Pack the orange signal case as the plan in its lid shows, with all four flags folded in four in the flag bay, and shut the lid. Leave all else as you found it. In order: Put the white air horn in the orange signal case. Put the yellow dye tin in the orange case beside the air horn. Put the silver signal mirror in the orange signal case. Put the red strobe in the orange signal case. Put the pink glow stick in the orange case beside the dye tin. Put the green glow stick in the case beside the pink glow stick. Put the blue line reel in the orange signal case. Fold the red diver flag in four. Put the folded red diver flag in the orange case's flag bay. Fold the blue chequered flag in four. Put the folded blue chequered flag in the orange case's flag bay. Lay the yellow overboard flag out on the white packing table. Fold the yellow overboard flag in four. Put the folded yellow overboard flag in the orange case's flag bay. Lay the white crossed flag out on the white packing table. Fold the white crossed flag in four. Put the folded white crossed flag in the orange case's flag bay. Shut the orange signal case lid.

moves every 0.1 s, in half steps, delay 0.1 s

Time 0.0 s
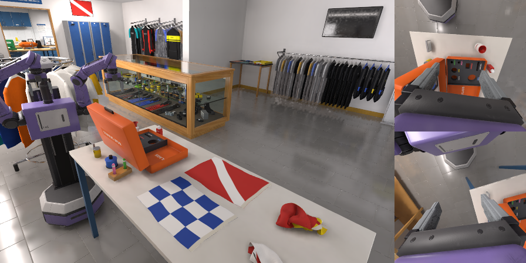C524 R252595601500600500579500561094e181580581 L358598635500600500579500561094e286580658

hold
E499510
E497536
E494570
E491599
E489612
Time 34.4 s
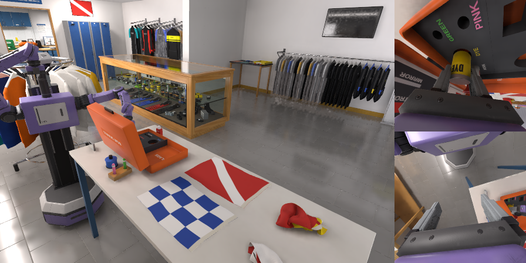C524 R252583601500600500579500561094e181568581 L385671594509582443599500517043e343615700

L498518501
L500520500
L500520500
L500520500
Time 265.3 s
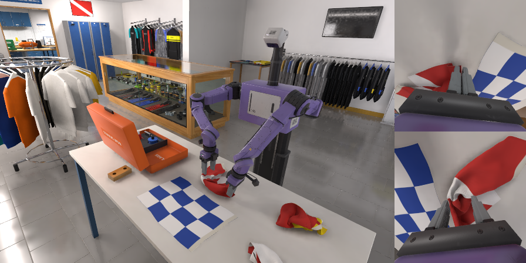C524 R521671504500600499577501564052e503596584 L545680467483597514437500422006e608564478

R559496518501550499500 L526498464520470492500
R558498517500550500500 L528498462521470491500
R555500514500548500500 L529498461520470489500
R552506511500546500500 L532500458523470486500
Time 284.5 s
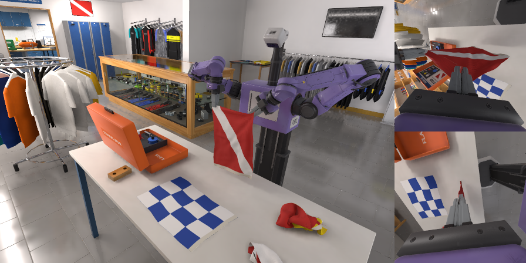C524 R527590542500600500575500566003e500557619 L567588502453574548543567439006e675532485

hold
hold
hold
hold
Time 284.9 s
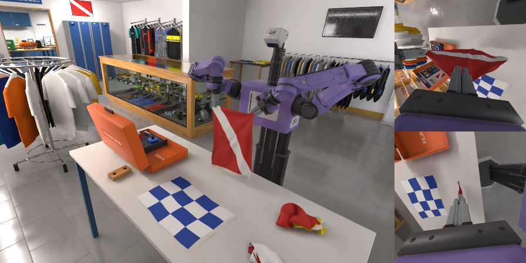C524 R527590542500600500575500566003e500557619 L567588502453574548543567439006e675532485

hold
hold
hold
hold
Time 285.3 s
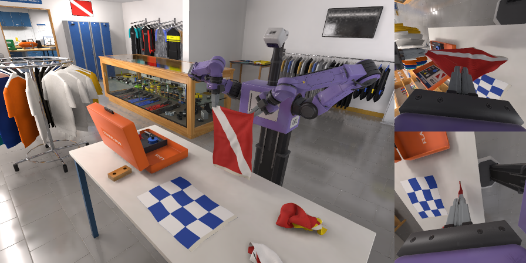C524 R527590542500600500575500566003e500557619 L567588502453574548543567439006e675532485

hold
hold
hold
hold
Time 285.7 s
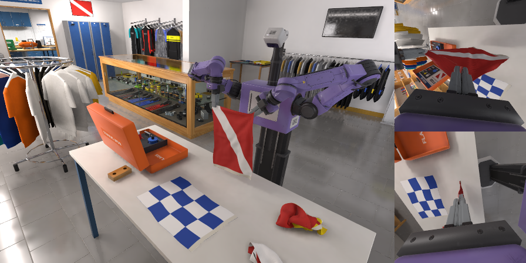C524 R527590542500600500575500566003e500557619 L567588502453574548543567439006e675532485

hold
hold
hold
hold
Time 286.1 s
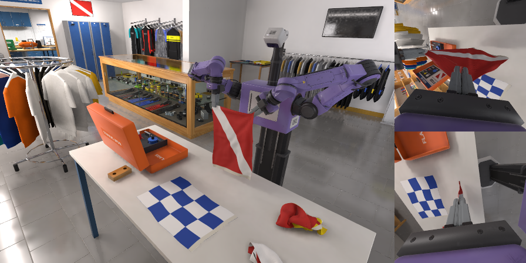C524 R527590542500600500575500566003e500557619 L567588502453574548543567439006e675532485

hold
hold
hold
R501504504 L504500502
R505506511 L510502507e513512493
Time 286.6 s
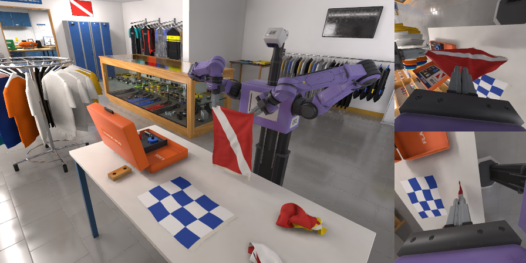C524 R527590542500600500575500566003e500557619 L567588502453574548543567439006e675532485

R511508520 L517504517e524524485
R519510529 L525508529e533538477
R526514539 L533510540e543548473
R532516545 L539512546e546556473
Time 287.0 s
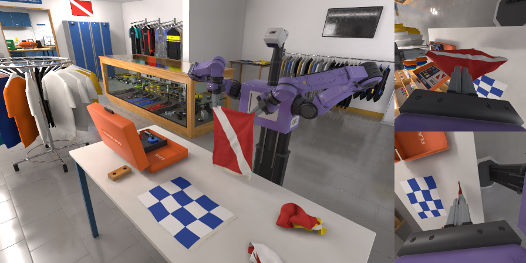C524 R528591544500600499575500566003e500557621 L569588504453574548543567439006e678535484

R530520546 L539516546e543554475
R525522540 L534520542e533546480
R514528526 L521526527e519536482
R500534511 L508532511e506528480
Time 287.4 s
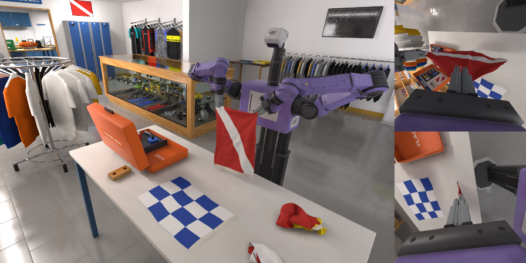C524 R533593551500600499575500566003e500558626 L575591512453574548543567439006e684543480

R487542493 L492540491e489526474
R475548480 L479546475e477526467
R468554470 L468550464e465526464
R463556464 L463552458
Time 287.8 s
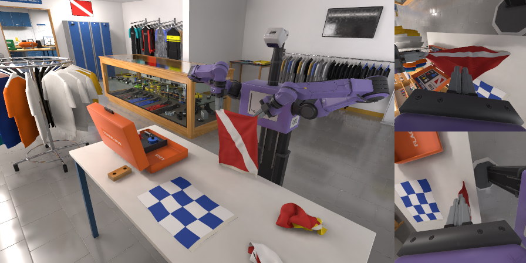C524 R532599551500600500575500566003e499561627 L575596513453574548543567439006e684547476

R460560461 L460556455
R458560459 L460556452
R457562458 L460558452
R457562458 L459560451
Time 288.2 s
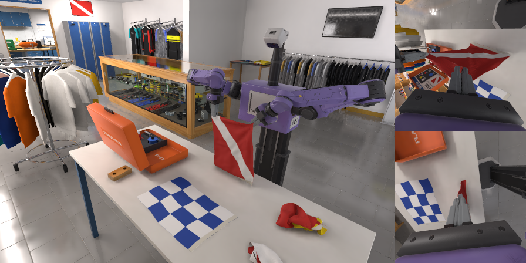C524 R527607546500600500575500566003e497566623 L569604507453574548543567439006e677549472

R456562457e491538470 L459560451
R456562457 L459562451
R456562457 L457560452
R456562457 L459560451
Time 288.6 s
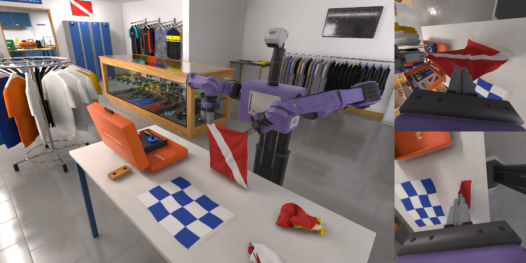C524 R520616539500600500575499566003e495571619 L563613501453574548543567439006e669550468

R456562457 L459560451
R456564457 L459562451
R456564457e498540466 L459562451
R457564458 L459562451
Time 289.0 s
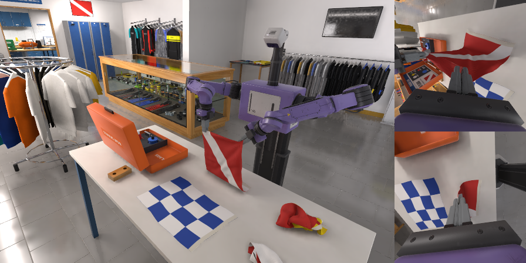C524 R513625533500600500575500566003e495576615 L556622494453574548543567439006e661553465

R457562458 L457560450
R457562458 L459562451
R456562457 L459560451
R456564457 L459562451
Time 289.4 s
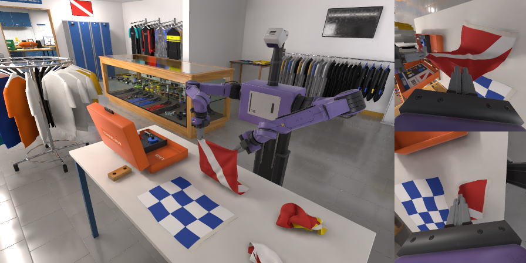C524 R507634526501600500575499566003e494581609 L550631488453574548543567439006e653558463

R456564457e505538462 L459562451e465528492
R457562458 L459562451e449544490
R460558461 L461556457
R464552465 L465550461
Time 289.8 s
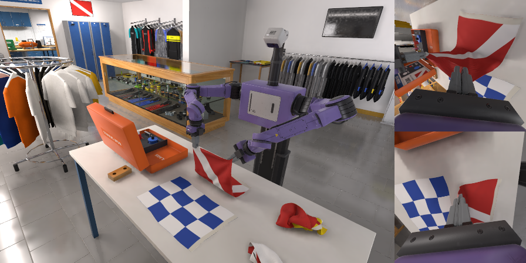C524 R500643520501600500575499566003e495586604 L543640481453574548543567439006e645564461

R471542472 L474540467
R479530481 L482530476
R487520490 L490518484
L496510490
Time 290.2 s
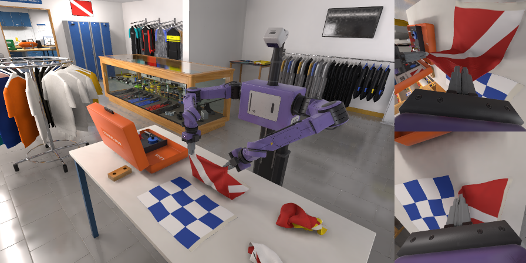C524 R495650515501600500575500566003e496590599 L538647476453574548543567439006e639570461

hold
hold
hold
hold
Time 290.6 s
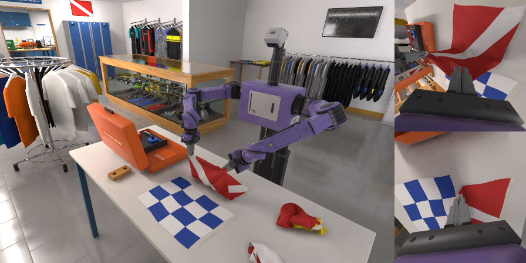C524 R495651514500600500575500566003e497590598 L537648476453574548543567439006e638570461

hold
hold
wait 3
R504504504 L507506499500500500500
R508504509 L511510503
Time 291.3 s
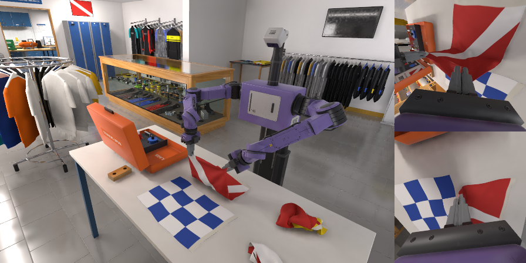C524 R495651514500600500575500566003e497590598 L537648476453574548543567439006e638571461

R521508516 L521518508500502500500
R533510523501502501500 L529524513
R545516532501504501500e494508528 L538532519500504500500
R552520537 L545536524499506499500
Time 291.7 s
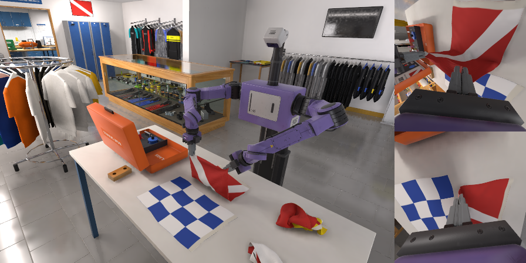C524 R497652516500600500575500566003e496590600 L539650477453574548542567439006e639571460

R557526539500506500500 L548538527499506499500
R557528539 L550536527499506499500
R560532540500506500500 L550536527500506500500
R559536538501506499500 L550536527501506499500
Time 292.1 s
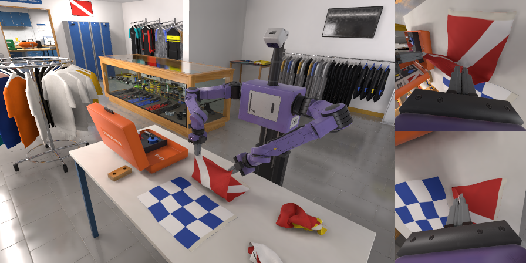C524 R505655521500600500577501564003e495591604 L546655481455574549540567437006e643572460

R557540537e498516518 L550538527501506499500
R556544535501506499500e500524517 L549538525500506500500
R552546534 L548542524499506499500
R550548532500506500500 L543544522499506499500
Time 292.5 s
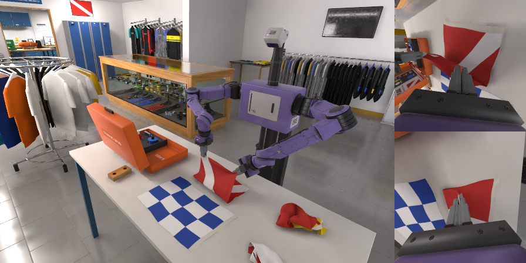C524 R514660526500600500578500562003e495593607 L554660485456574551538567436006e648573459

R549552531 L541546519499506499500
R546554528500506500500 L539548518500508500500
R545558524 L538550516
R542560521500506500500 L535552514500506500500
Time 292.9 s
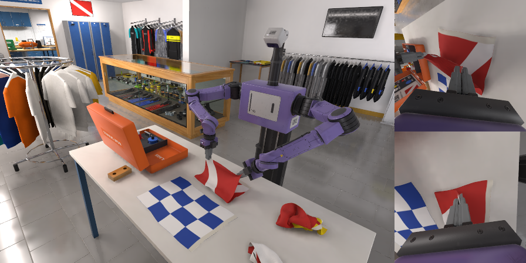C524 R522668531500600500580500560003e495596609 L560667489458574552536566435006e650576458

R538560516e506532497 L532554511500506500500
R532560516500504500500e507532496 L528552509
R527556513500504500500e509536497 L524550508500504500500
R522554512 L518546507
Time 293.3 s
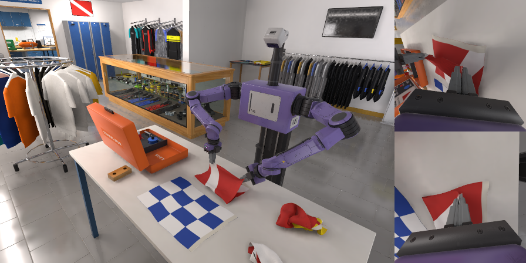C524 R527676534500600500581500558003e496600609 L565675491460574554534567434006e651581458

R518550510 L514542506499502499500
R514546509 L511540506
R511542509 L510534504
R508536509 L507530504
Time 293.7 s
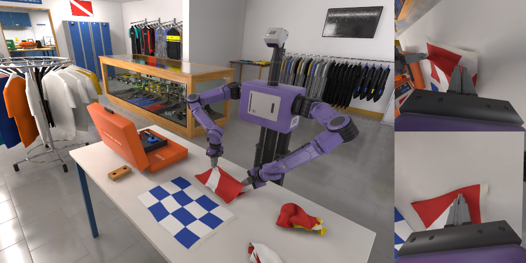C524 R530684535500600500582500557003e497604608 L567682492461574554533567433006e651584458

R506530506 L504522502
R504522504 L503516500
L501510499
hold
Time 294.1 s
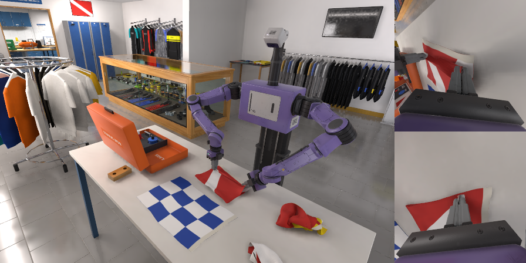C524 R531688536500600500582500557003e497606608 L568686493461574554533566433006e650587458

hold
hold
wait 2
R503504503500500500510
R504506504
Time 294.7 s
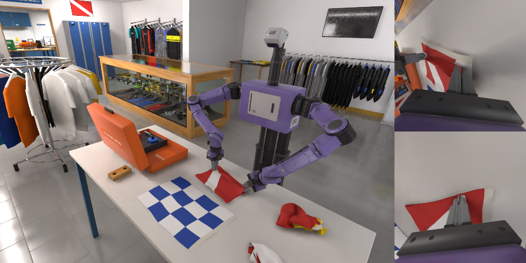C524 R531689536500600500582500557003e498606608 L568687493461574554533566433006e650587458

R510506507500500500517
R514504509
R517504512500500500512
R517504512
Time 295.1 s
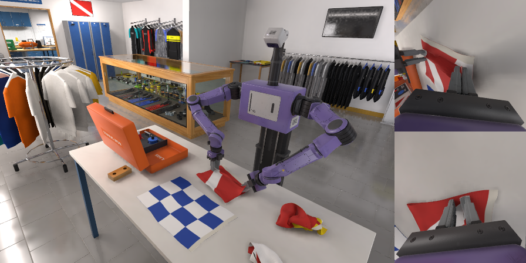C524 R532689537500600500582500557024e498606608 L568687493461574554533566433006e650587458

R517504512500500500512
R517504512
R517504512e503508503
R513504510e503508503 Le506506500
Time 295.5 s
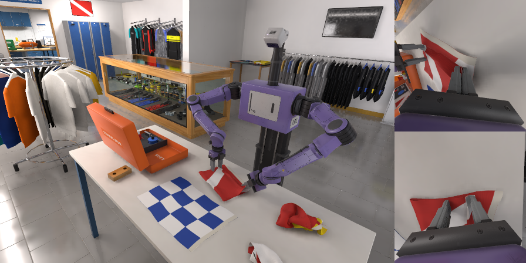C524 R534689538500600500582500557048e497606609 L568686493461574554533566433006e650587458

Re503508503
hold
hold
hold
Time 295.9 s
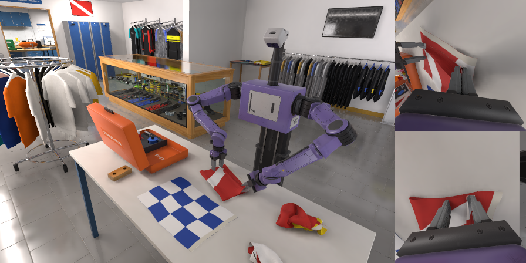C524 R536689539500600500582500557048e498607609 L568687493461574554533566433006e651588458

R508502506500500500490
R514500512500500500490
R519500515500500500490
R521500516500500500490
